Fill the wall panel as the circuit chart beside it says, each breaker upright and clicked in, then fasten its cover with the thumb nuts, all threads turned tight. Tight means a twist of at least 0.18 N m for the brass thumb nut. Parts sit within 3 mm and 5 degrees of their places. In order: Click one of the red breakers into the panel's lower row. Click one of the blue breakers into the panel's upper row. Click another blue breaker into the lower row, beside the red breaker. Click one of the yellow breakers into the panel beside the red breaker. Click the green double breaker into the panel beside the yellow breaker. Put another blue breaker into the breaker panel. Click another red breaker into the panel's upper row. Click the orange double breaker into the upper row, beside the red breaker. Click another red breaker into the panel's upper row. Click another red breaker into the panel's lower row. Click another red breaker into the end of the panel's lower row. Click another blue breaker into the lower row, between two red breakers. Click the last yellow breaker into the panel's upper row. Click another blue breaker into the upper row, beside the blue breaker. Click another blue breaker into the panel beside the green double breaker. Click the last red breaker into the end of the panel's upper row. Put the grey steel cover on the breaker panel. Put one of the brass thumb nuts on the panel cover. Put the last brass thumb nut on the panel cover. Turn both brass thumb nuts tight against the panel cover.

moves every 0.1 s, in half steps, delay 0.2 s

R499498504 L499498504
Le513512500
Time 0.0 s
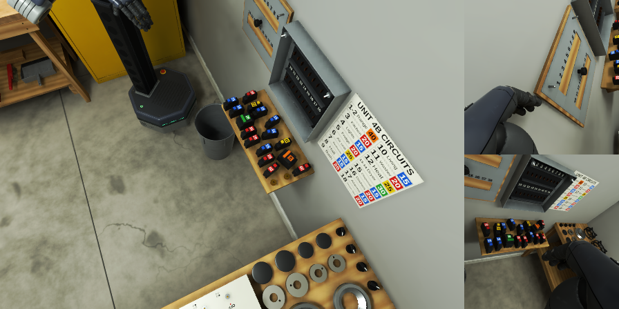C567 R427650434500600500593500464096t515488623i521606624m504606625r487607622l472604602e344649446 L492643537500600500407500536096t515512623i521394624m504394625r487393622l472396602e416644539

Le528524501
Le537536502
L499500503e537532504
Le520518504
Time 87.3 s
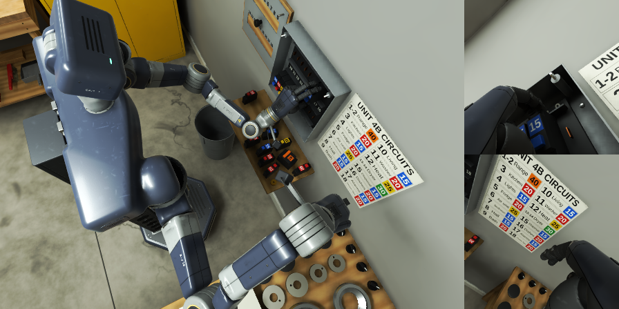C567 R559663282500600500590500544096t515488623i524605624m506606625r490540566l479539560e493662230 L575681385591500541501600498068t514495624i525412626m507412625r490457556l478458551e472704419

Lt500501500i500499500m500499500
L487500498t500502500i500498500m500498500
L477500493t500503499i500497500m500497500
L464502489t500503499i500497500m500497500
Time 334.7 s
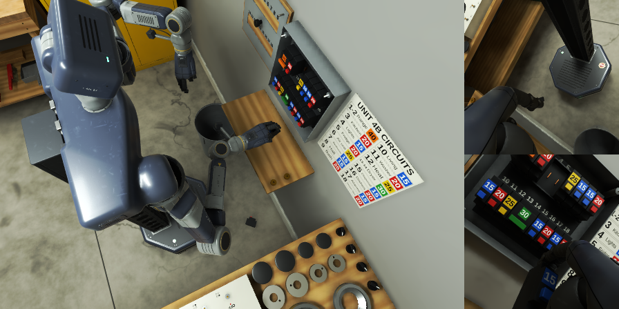C567 R544729374563571531564430532068t515506625i524589626m506589625r490542556l478542551e493726271 L461711428505592539503461592096t515513623i524399626m506394625r490460566l478461560e396662465

R492426539515500465500e512506540
R494426538517502464500e517504543
R494428538518502466500e524498545
R494426538518500466500e533492546
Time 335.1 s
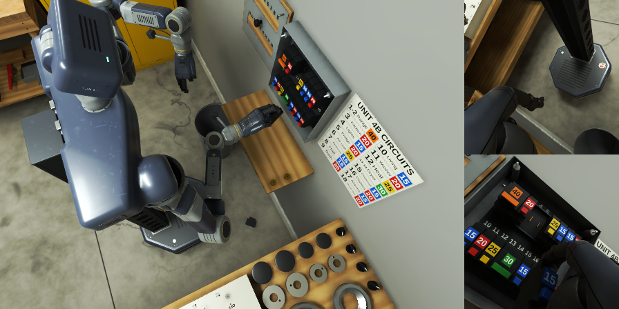C567 R544711384579548537543412522068t515506625i524589626m506589625r490542556l478542551e493729280 L461711428505592539503461592096t515513623i524399626m506394625r490460566l478461560e396662465

R496426537517500464500e542484547
R496428537515500465500e547478549
R499430539516500467500e547472551
R508440535514500472500
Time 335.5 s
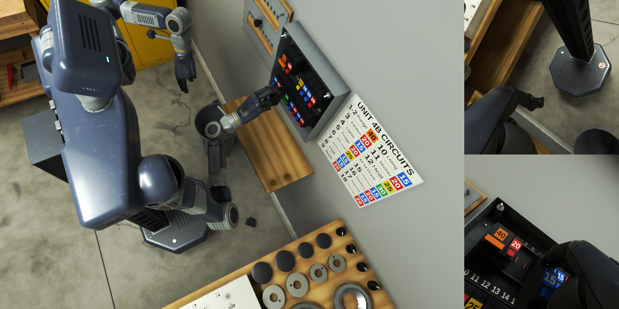C567 R543694393589521541519402509068t515506625i524589626m506589625r490542556l478542551e500727291 L461711428505592539503461592096t515513623i524399626m506394625r490460566l478461560e396662465

R519456529510500480500
R522476520505500490500
R520492510503500497500
R511498502
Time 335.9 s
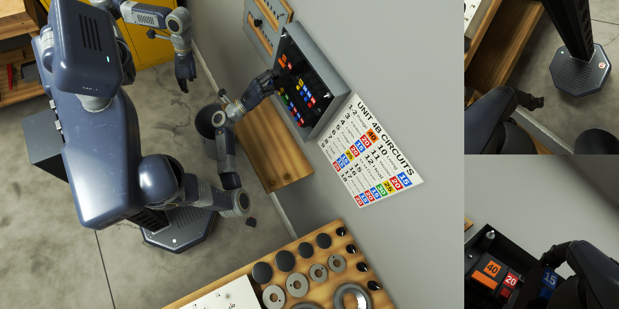C567 R546682401591501542501400501068t515506625i524589626m506589625r490542556l478542551e509721301 L461711428505592539503461592096t515513623i524399626m506394625r490460566l478461560e396662465

hold
R499498496
hold
R501498497
R508500499497500499500
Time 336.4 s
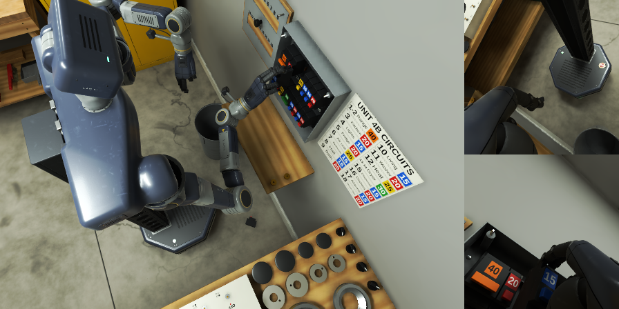C567 R549682402591500542500400500068t515506625i524589626m506589625r490542556l478542551e511720303 L461711428505592539503461592096t515513623i524399626m506394625r490460566l478461560e395662465

R520500504494500500500
R536498511
R546498516
R547498520
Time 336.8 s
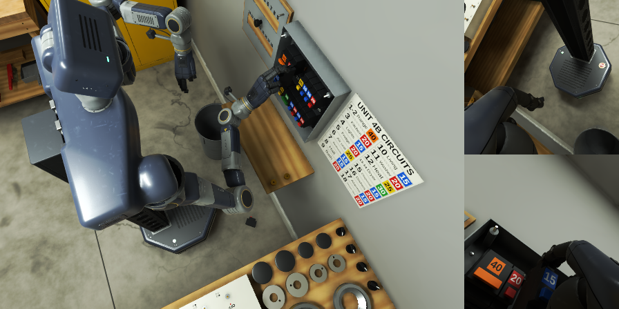C567 R552682403591501542500400503068t515506625i524589626m506589625r490542556l478542551e512719303 L461711428505592539503461592096t515513623i524399626m506394625r490460566l478461560e395662465

R545498518
R537498515
R529498509
R518498502
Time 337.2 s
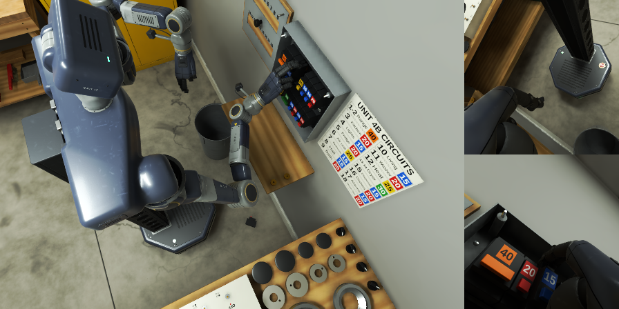C567 R563682408591501542500400503068t515506625i524589626m506589625r490542556l478542551e515715306 L461711428505592539503461592096t515513623i524399626m506394625r490460566l478461560e396662465

hold
hold
R502500499
R504500499
R515500501t505564475m500468492r500501499
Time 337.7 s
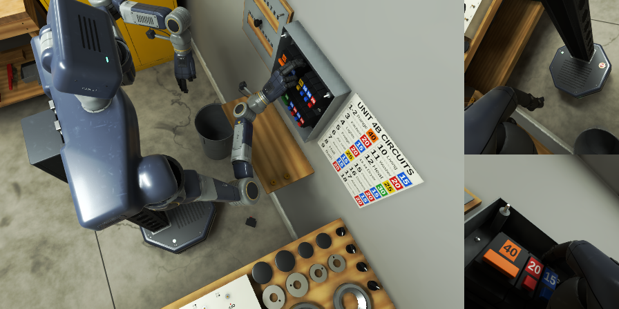C567 R565682409591501542500400503068t515506625i524589626m506589625r490542556l478542551e517713308 L461711428505592539503461592096t515513623i524399626m506394625r490460566l478461560e395662465

R525500506
R527500505
R529502505
hold
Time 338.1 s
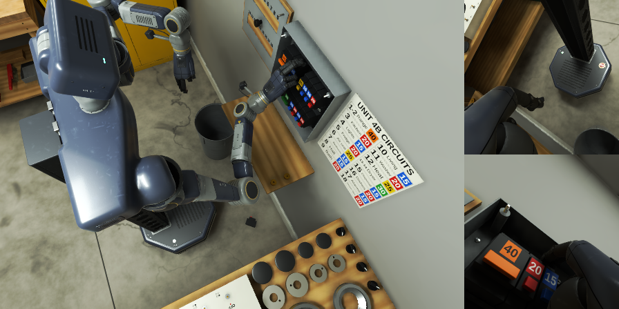C567 R565681410591501542500400502068t513505625i524588626m506588625r490543556l478542551e517713309 L460710427505592539503461592096t515513623i524399626m506394625r490460566l478461560e396662465

R527504503
R509502497
R493502492
R489500493e500502494
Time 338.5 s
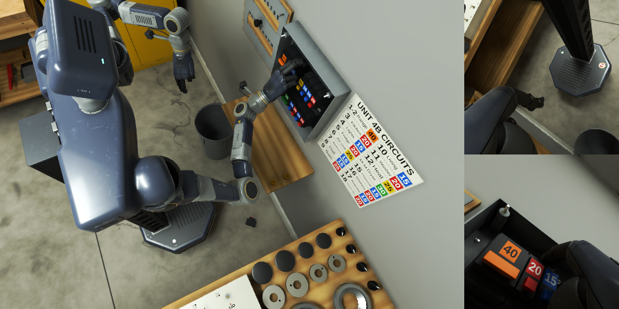C567 R565681410591501542500400502068t513505625i524587625m507588625r490543556l478542551e517712309 L460710427505592539503461592096t515513623i524399626m506394625r490460566l478461560e396662465

R489500493
Rm498467491
hold
hold
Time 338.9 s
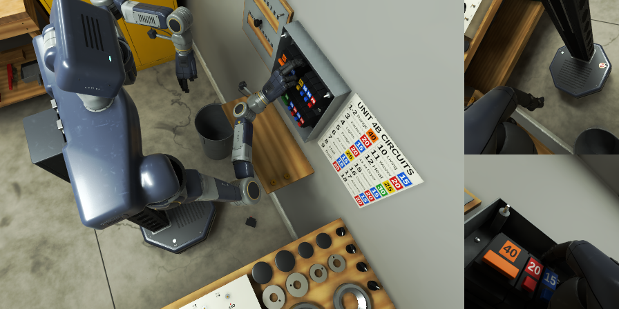C567 R565682409591501542500400502068t513506625i524588625m507589625r490543556l478542551e517713308 L462711428505592539503461592096t515513623i524399626m506394625r490460566l478461560e396662465

R499500496
hold
hold
R491500493
R481500488
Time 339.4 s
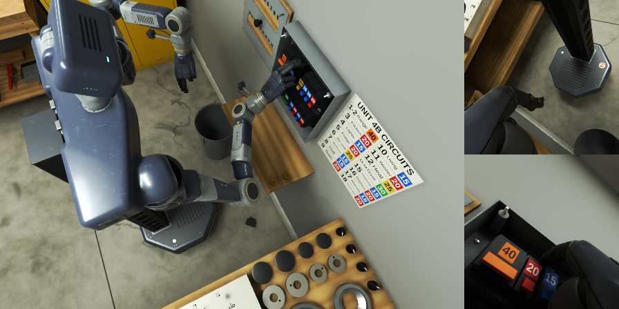C567 R564682409591501542500400503068t513506625i524588625m506589625r490543556l478542551e517713308 L461711428505592539503461592096t515513623i524399626m506394625r490460566l478461560e395662465

R468500481
R461498478
R466498482
R476498487
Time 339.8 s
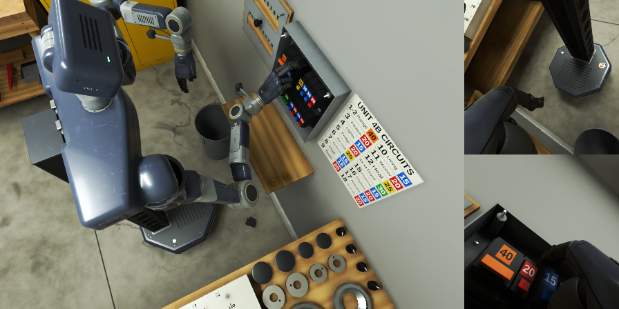C567 R560682407591501542500400503068t513505625i524588625m506588625r490543556l478542551e515715306 L461711428505592539503461592096t515513623i524399626m506394625r490460566l478461560e395662465

R487498492
hold
hold
hold
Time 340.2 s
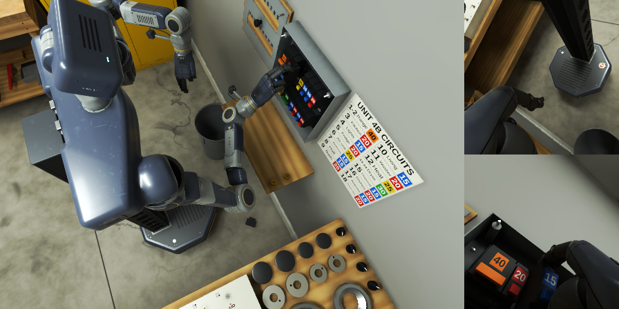C567 R555682405591501542500400503068t513505625i524588625m506588625r490543556l478542551e513718304 L461711428505592539503461592096t515513623i524399626m506394625r490460566l478461560e395662465

R509496501506500500500
R515494507513500502500
R510494505
R504498501
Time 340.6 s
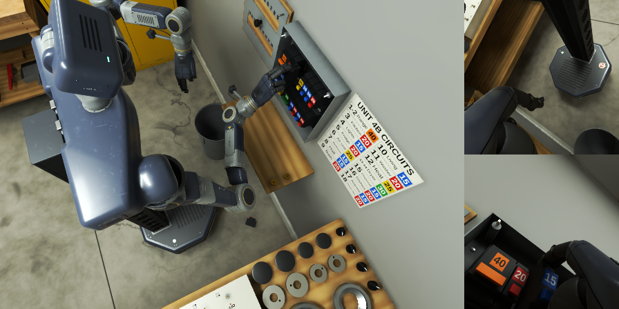C567 R556682405591501542500400501068t513505625i524588625m506588625r490543556l478542551e513717305 L461711428505592539503461592096t515513623i524399626m506394625r490460566l478461560e395662465

R518498504
R536498513
R539498514
R531498510
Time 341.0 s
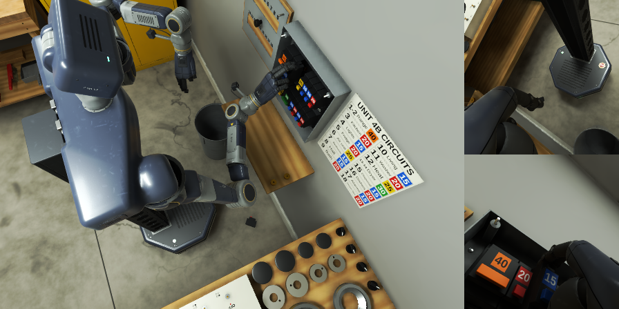C567 R559682407591500542501400497068t513505625i524588625m506588625r490543556l478542551e514716307 L461711428505592539503461592096t515513623i524399626m506394625r490460566l478461560e395662465

R517496505
hold
hold
hold
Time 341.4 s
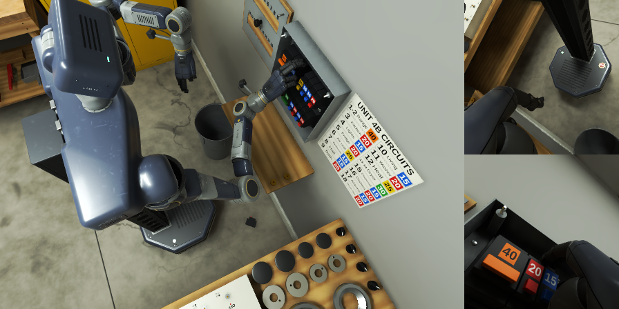C567 R565681410591500542501400497068t512505625i524588625m506588625r490543556l478542551e516713310 L461711428505592539503461592096t515513623i524399626m506394625r490460566l478461560e395662465

R520498502
R532498506
R534498505
R534500505
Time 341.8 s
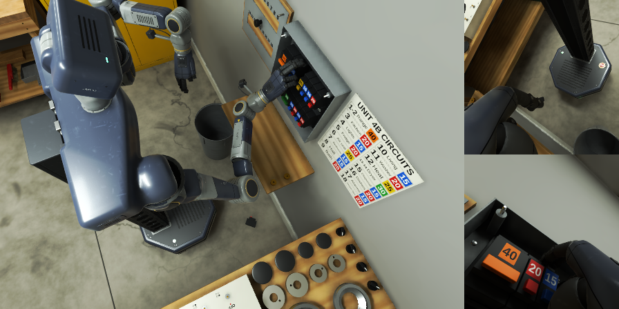C567 R565681410591500542501400497068t511505625i524587625m506588625r490543556l478542551e516713310 L461711427505592539503461592096t515513623i524399626m506394625r490460566l478461560e396662465

R532502506500502500500
R529502505i498470495m500471492
R509502497
R492502490
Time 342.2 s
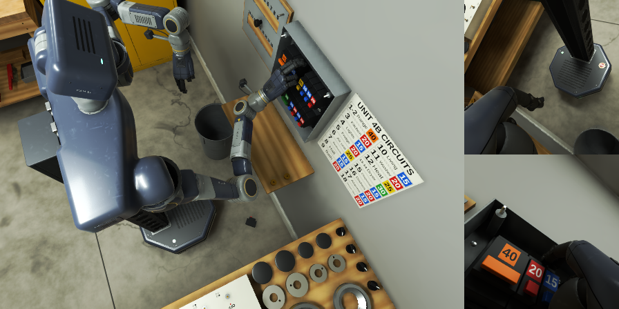C567 R566681410591500542501400497068t510503624i523585625m505586624r490543556l478542551e517712311 L460710427505592539503461592096t515513623i524399626m506394625r490460566l478461560e396662465

R489500491
R489498491
hold
hold
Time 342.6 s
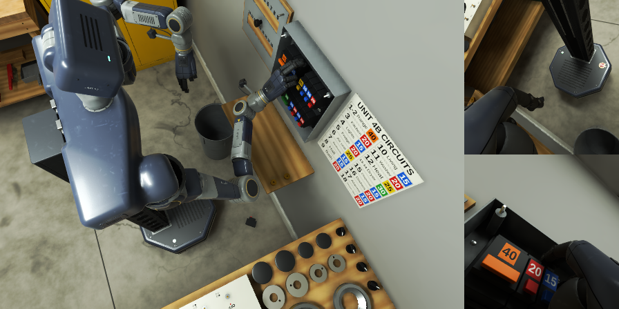C567 R565681410591500542501400497068t511504624i524586626m506587625r490543556l478542551e516714310 L462711428504592539503461592096t515513623i524399626m506394625r490460566l478461560e396662465

hold
R489498493
Rt506552487i498475497m499476494
R494498494t501519500i499492500m500491499
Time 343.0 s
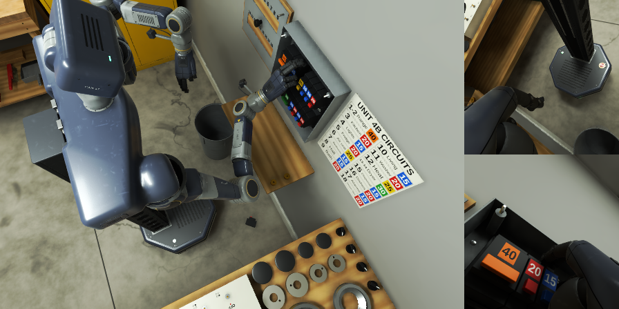C567 R565681410591500542501400497068t512504624i524586626m507587625r490543556l478542551e516714310 L462711428505592539503461592096t515513623i524399626m506394625r490460566l478461560e395662465

R496498495t500499500i500501500m500501500
R497498497t500498500i500502500m500502500
R499498496t500498499i500503500m500503500
Rt500497499i500504500m500504500e505494502
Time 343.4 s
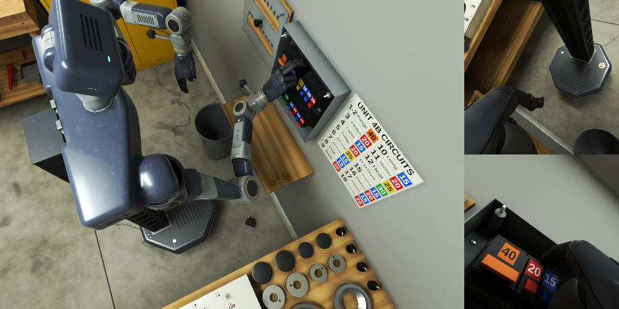C567 R565681410591500542501400497072t512502624i524588626m507589625r490543556l478542551e516713310 L461711428505592539503461592096t515513623i524399626m506394625r490460566l478461560e395662465

Rt502489499i500512500m500511500r500498504l501498503
Rt503485498i500515498m500515500r500499504l500499503
Rt503488499i499512498r500498507l501498506
R497498497t502495500m499507500l500499504
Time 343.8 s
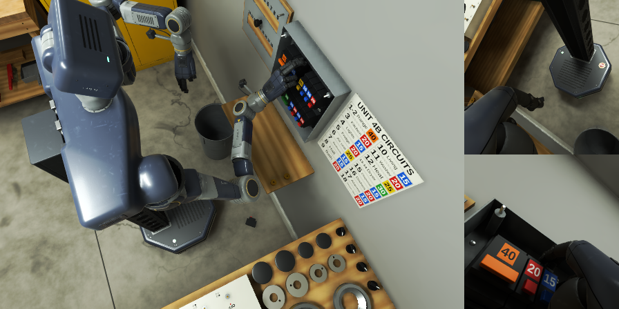C567 R565681410591500542501400497088t513494623i525597626m507597625r490542558l478541552e517713310 L461711428505592539503461592096t515513623i524399626m506394625r490460566l478461560e395662465

Rt501500501r500500504l500500503
Rt500502501r500500502l500500502
Rr500500502
hold
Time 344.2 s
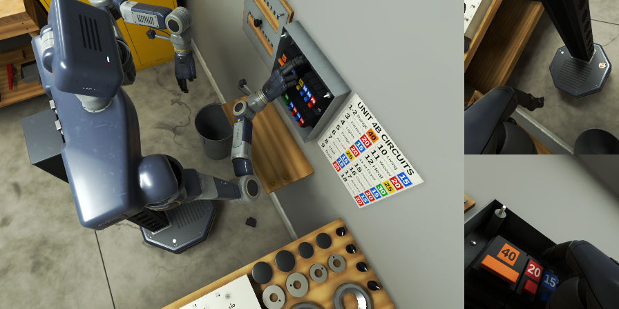C567 R565681410591500542501400497096t515486622i524606624m506606625r490541563l478540557e517713310 L461711428505592539503461592096t515513623i524399626m506394625r490460566l478461560e395662465

R489498493r500500502l501500501
R478498486
R463500479
R451500475
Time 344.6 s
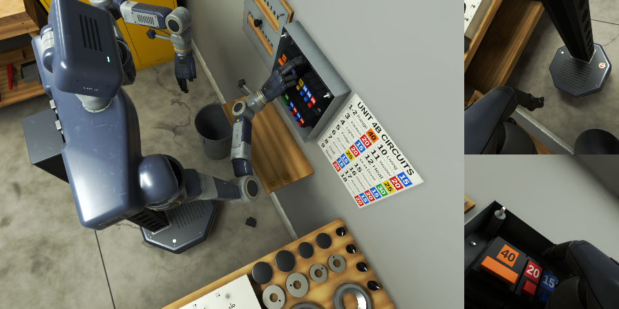C567 R564681409591500542501400497096t515487623i524606624m506606625r490541565l479540559e516713310 L461711428505592539503461592096t515513623i524399626m506394625r490460566l478461560e395662465

R445500468
R442504461
R440508455
R442510455e475522464
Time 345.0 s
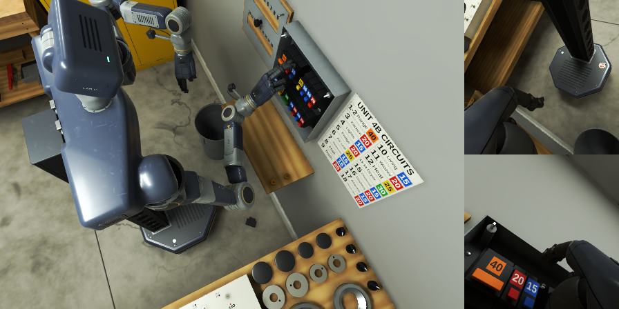C567 R553681404591500542501400497096t515487623i524606624m506606625r490541566l479540559e513718305 L461711428505592539503461592096t515513623i524399626m506394625r490460566l478461560e395662465

R455508463
R470504474
R485502486
hold
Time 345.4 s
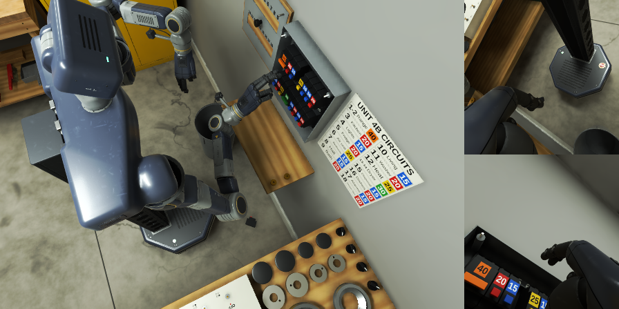C567 R542683395591500542501400497096t515487623i524606624m506606625r490541566l479540559e507723298 L461711427505592539503461592096t515513623i524399626m506394625r490460566l478461560e395662465

hold
hold
R504504492501502502500
R516520484498506507500e497502492
R532540470494512515500e499502484
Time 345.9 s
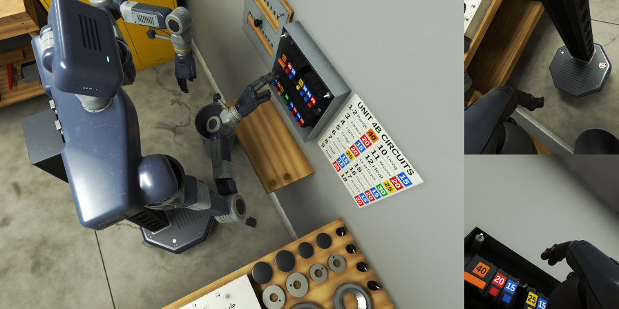C567 R541684394591500542501400497096t515487623i524606624m506606625r490541566l479540559e506724296 L461711428505592539503461592096t515513623i524399626m506394625r490460566l478461560e396662465

R547562454491518524500e495502474
R556586436490524531500e490504465
R558608418486530539500e486504460
R554626401485536548500e480506456
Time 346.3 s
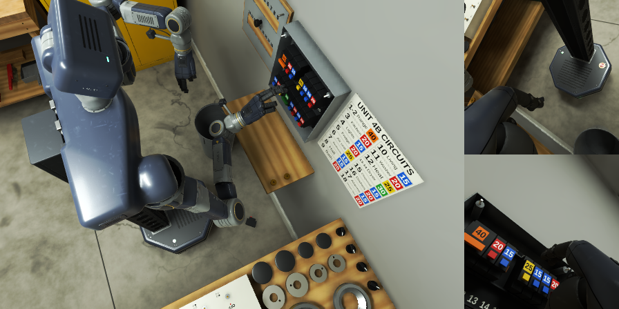C567 R550695387594515531515401501096t515487623i524606624m506606625r490541566l479540559e505724293 L461711428505592539503461592096t515513623i524399626m506394625r490460566l478461560e396662465

R545640385482540553500e473506454
R526650373480542558500e469508454
R503656363479544562500e465508455
R477654360478544565500e460508459
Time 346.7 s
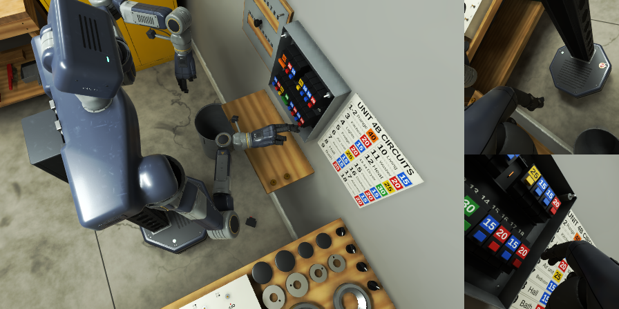C567 R561726363587550502550413504096t515487623i524606624m506606625r490541566l479540559e500725283 L461711428505592539503461592096t515513623i524399626m506394625r490460566l478461560e395662465

R451644365479542567500e458508464
R427632375481540566500e458508470
R411614391482538563500e458508476
R405592408484534558500
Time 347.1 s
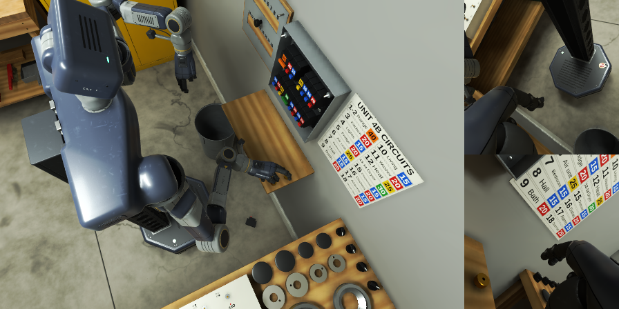C567 R552761332548582469585447493096t515487623i524606624m506606625r490541566l479540559e492727273 L461711427505592539503461592096t515513623i524399626m506394625r490460566l478461560e396662465

R405572427487528553500
R413554445490522546500
R427538462494516538500
R447524474495512527500
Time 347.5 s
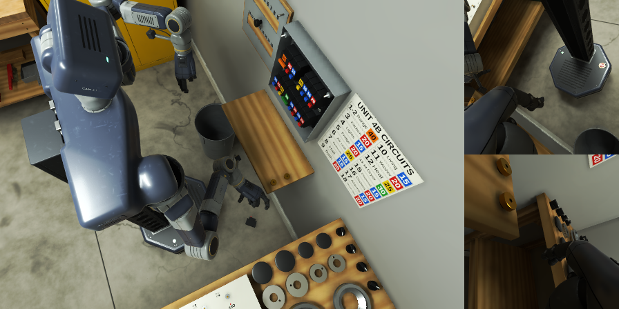C567 R530780312503588453596484475096t515487623i524606624m506606625r490541566l479540559e483728268 L461711427505592539503461592096t515513623i524399626m506394625r490460566l478461560e396662465

R469512485497508516500
R487504494
hold
hold
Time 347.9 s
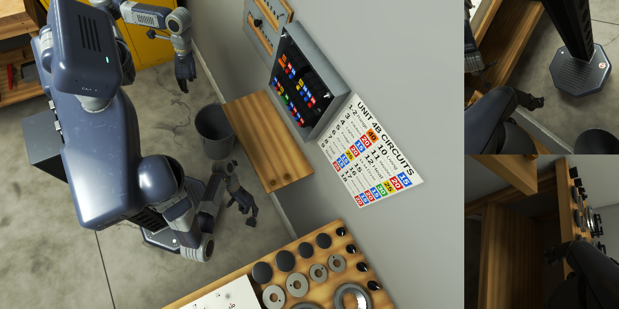C567 R519785308484586451595500468096t515487623i524606624m506606625r490541566l479540559e479729267 L461711427505592539503461592096t515513623i524399626m506394625r490460566l478461560e396662465

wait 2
R499500498
R499504498e496508501 L497504499e500504500
R499512498e496516501 L497512499e500512500
R499518498e500520500 L499518498e502520499
R499522498e500524500 L499522498e503524501
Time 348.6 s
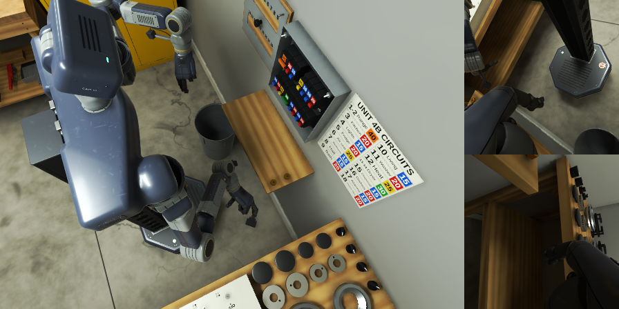C567 R520786308484586451595500468096t515487623i524606624m506606625r490541566l479540559e479729267 L461711428505592539503461592096t515513623i524399626m506394625r490460566l478461560e396663465

R499530498e501532502 L499528498e502530499
R497536499e501538502 L497536499e500538500
R497540499e501540502 L497542499e500542500
R497546499e499540503 L499546496e500544500
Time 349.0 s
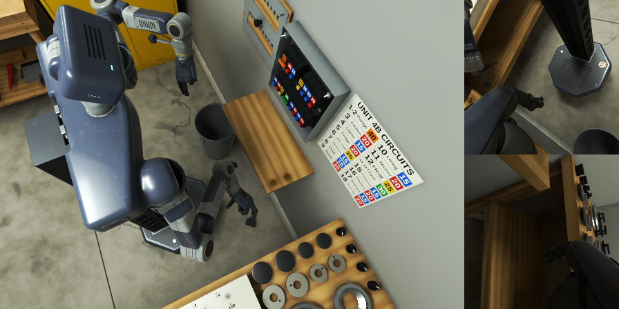C567 R520791307484586451595500468096t515487623i524606624m506606625r490541566l479540559e479735267 L461717428505592539503461592096t515513623i524399626m506394625r490460566l478461560e396668465

R499550498e499540503 L499548496e502546499
R499542498e501540502 L499542498e500542500
R500540500e501540502 L497538499e500540500
R500538500e501540502 L497538499e500540500
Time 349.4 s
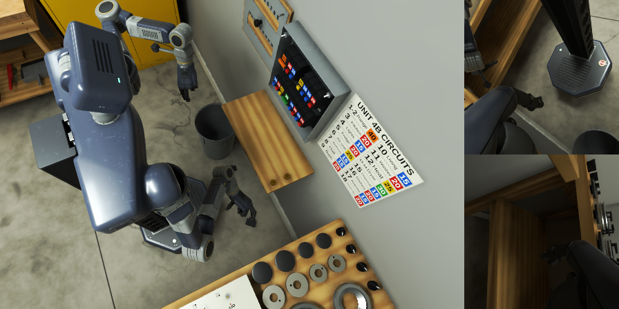C567 R519801307484586451595500468096t515487623i524606624m506606625r490541566l479540559e479744267 L461727427505592539503461592096t515513623i524399626m506394625r490460566l478461560e396678465

R497538499e500540500 L499538498e500540500
R497540499e500540500 L499538498e502540499
R499538498e500540500 L499536496e502538499
R499538498e500540500 L499538496e500540500
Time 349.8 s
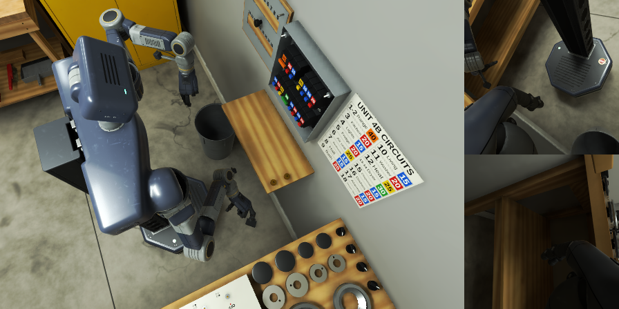C567 R519810308484586451595500468096t515487623i524606624m506606625r490541566l479540559e479753267 L461736428505592539503461592096t515513623i524399626m506394625r490460566l478461560e395687465

R499538498e500540500 L497538499e500540500
R499540498e500540500 L497540499e500540500
R497538499e500540500 L499540498e500540500
R497538499e500540500 L499538498e502540499
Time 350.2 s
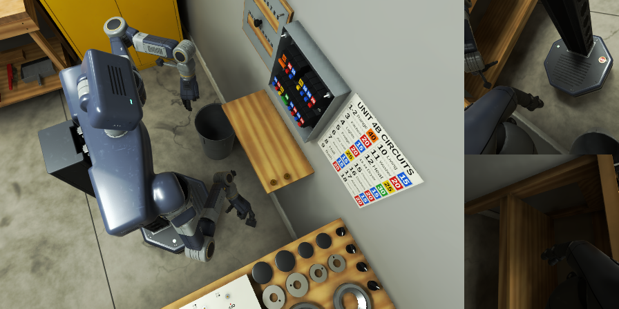C567 R520819308484586451595500468096t515487623i524606624m506606625r490541566l479540559e479761267 L461745427505592539503461592096t515513623i524399626m506394625r490460566l478461560e395696465

R499538498e500540500 L499536498e500538500
R499540498e501542502 L497540499e500540500
R499540498e501542502 L497540499e500542500
R500538500e501542502 L499538498e502542499
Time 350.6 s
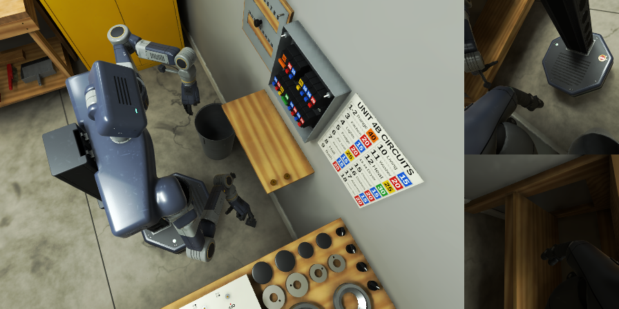C567 R519828307484586451595500468096t515487623i524606624m506606625r490541566l479540559e479770267 L461754427505592539503461592096t515513623i524399626m506394625r490460566l478461560e396704465

R500542500e499542503 L499540498e502542499
R497542499e498542501 L499540498e500542500
R497538499e500542500 L499540498e500540500
R499540498e500542500 L497540499e500542500
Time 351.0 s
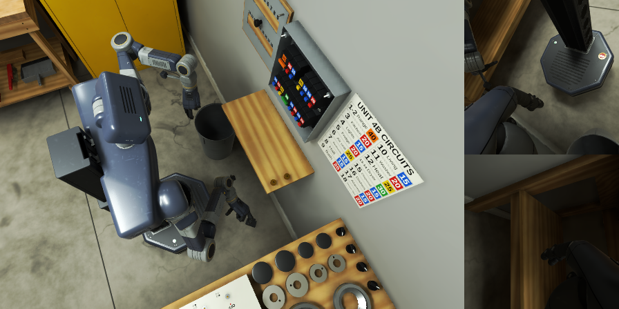C567 R520837308484586451595500468096t515487623i524606624m506606625r490541566l479540559e479780267 L461763427505592539503461592096t515513623i524399626m506394625r490460566l478461560e396714465

R499540498e501542502 L497540499e500542500
R499542498e501542502 L499542498e500542500
R500544500e501542502 L499542498e502542499
R500540500e501542502 L499538498e500540500
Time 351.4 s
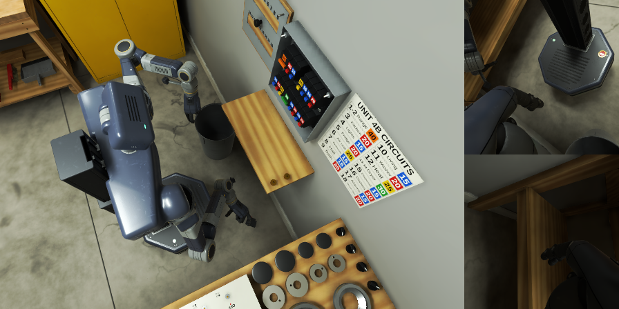C567 R519846307484586451595500468096t515487623i524606624m506606625r490541566l479540559e479789267 L461772427505592539503461592096t515513623i524399626m506394625r490460566l478461560e395723465

R497540499e500542500 L499538498e500540500
R497540499e500542500 L497540499e500542500
R499540498e500542500 L497540499e500542500
R500542500e501542502 L499542498e500542500
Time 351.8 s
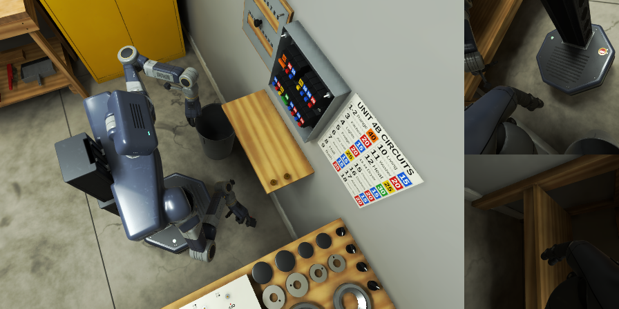C567 R519856308484586451595500468096t515487623i524606624m506606625r490541566l479540559e479798267 L461781427505592539503461592096t515513623i524399626m506394625r490460566l478461560e396732465

R500540500e501542502 L499540498e502542499
R499540498e500542500 L499540498e502542499
R499542498e500542500 L499542498e500542500
R499542498e500542500 L499540498e500542500
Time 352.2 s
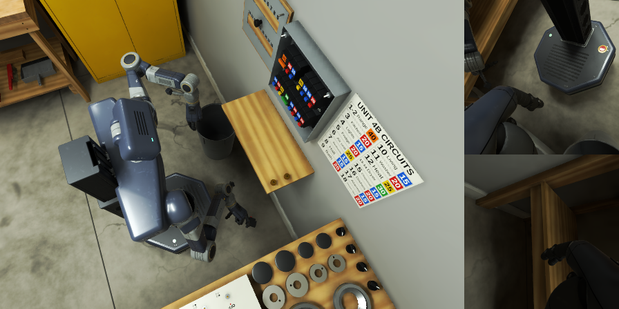C567 R519865308484586451595500468096t515487623i524606624m506606625r490541566l479540559e479807267 L461791427505592539503461592096t515513623i524399626m506394625r490460566l478461560e396741465

R498542501e501542502 L497540499e500542500
R498540501e500542500 L497540499e500542500
R499538498e500542500 L499540498e500542500
R499536498e500542500 L499536498e502538499
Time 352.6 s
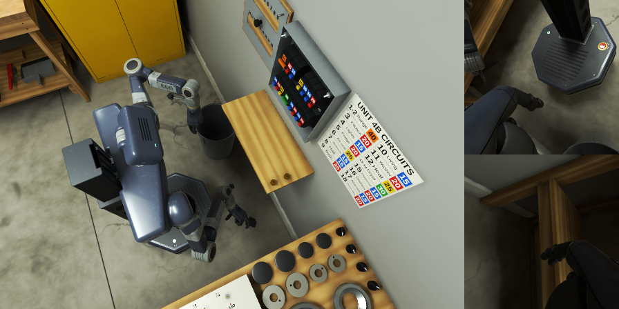C567 R519874308484586451595500468096t515487623i524606624m506606625r490541566l479540559e479817267 L461800427505592539503461592096t515513623i524399626m506394625r490460566l478461560e396751465

R499530498e500540500 L500530500e502534499
R500524500e500532500 L500522500e502528499
R500518500e500522500 L499516498e500520500
R499512498e500512500 L497512499
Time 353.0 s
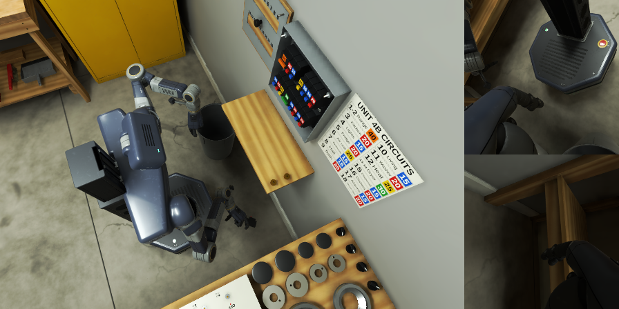C567 R519882307484586451595500468096t515487623i524606624m506606625r490541566l479540559e479826267 L461808427505592539503461592096t515513623i524399626m506394625r490460566l478461560e396759465

R499506498
hold
hold
hold
